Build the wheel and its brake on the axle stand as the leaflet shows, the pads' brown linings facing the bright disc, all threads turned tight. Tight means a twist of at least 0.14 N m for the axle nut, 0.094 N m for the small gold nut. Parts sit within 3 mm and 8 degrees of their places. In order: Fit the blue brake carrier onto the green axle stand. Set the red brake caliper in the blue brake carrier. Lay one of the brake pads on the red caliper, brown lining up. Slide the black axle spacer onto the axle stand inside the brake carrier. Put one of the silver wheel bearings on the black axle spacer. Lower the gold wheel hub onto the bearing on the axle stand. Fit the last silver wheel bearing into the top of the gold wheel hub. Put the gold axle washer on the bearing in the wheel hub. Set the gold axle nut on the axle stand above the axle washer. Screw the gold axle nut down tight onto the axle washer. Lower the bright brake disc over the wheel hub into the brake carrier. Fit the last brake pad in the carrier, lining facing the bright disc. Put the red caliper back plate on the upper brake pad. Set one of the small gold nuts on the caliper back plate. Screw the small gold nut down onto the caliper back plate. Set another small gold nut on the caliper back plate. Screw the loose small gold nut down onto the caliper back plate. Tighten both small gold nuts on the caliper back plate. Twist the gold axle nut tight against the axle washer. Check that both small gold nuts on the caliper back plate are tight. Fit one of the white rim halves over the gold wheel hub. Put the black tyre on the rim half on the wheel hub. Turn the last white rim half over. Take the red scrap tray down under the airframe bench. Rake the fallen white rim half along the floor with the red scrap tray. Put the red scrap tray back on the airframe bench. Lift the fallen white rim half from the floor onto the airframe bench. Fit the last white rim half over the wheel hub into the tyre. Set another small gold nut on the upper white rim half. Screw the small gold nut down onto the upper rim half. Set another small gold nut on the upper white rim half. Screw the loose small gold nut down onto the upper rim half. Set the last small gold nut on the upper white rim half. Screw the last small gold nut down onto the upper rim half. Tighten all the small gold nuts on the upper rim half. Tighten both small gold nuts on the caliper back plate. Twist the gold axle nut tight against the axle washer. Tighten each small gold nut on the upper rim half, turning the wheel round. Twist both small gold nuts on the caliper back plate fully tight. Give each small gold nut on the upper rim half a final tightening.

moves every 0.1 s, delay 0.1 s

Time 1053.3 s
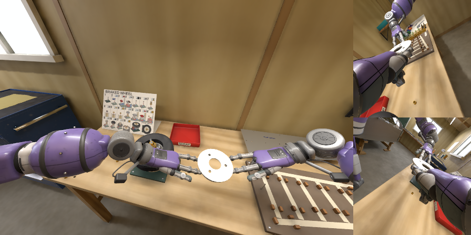C535 R570600309477597503403476506000t555604574i526640601m505540564r482644599e624547241 L500600309523597503403524494000t555396574i527359600m506460564r482356598e398547280 E500534

R498500500500500502500e500498501 L499500501i496497496
R496501501499500502500 L498500501499500498500i501497496
R495500501499499503500 L498500502498500497500i505497496
R493501501498499504500 L497501502498500496500i508497497
R492500502498500504500 L496500503498499495500i508497496
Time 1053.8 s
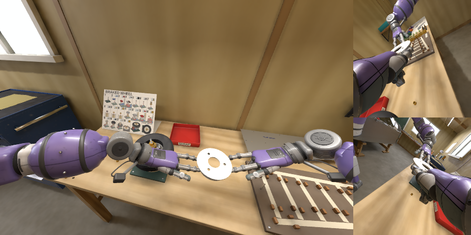C535 R569600310473596502404473507000t555604574i526640601m505540564r481643599e624548242 L499601310526596502404526494000t555396574i524358599m506460564r482356598e397548279 E500534

R491501503498500505500i501504495 L495501502497499495500i507498496
R490501503498500506500r501501499 L495501502497500495500i503497496
R489501503498500506500 L495501503497500494500i497497496
R489500503497500506500i500504495 L495501503497500494500i492497496
R488500503497500505500 L493501503498500495500i492497496
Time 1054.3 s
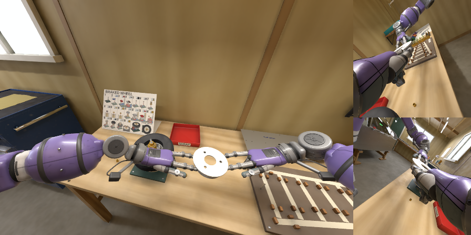C535 R564601311464593499407464508000t555604574i527640601m505540564r482643599e622553244 L497601311536593498407536492000t555396574i532357597m506460564r481356598e395552275 E500534

R486500504498500505500i500503496 L491500504498499495500i492498496e496503494
R483501506499500503500r501502498 L489500507498499497500i493499498
R482501508499500502500 L486501508498500498500i494500500
R480500510 L483501510i497503504
R478500510 L481501511i501503504
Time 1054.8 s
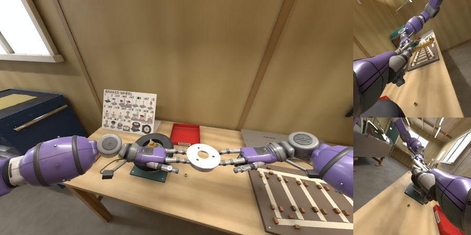C535 R557601314457590495410457510000t555604574i526641600m505540564r481642600e619558248 L492600314543590495410543490000t555396574i523356595m506460564r480356598e393554271 E500534

R477500511 L479500512i505503504
R476500511 L479501512i508503504
R477500512r501502498e489507516 L479501512i508501501
R477501512e489506516 L478501512i505497497
R477500512r501501499e488506516 L478500512i498496496
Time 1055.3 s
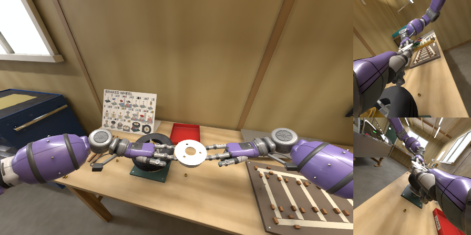C535 R546601319457590495410457510000t555604574i527640601m505540564r482643599e614563255 L481601320544590494410543490000t555396574i531361602m506460564r482357599e391555269 E500534

R477501512500500500500r501500500e488508516 L478501512i493496495
R477500513r501502498e487507516 L479500512i492496496
R477501512 L478501512i492497496
R477499512 L478499512i492497496
R477501511 L479501512i494497496
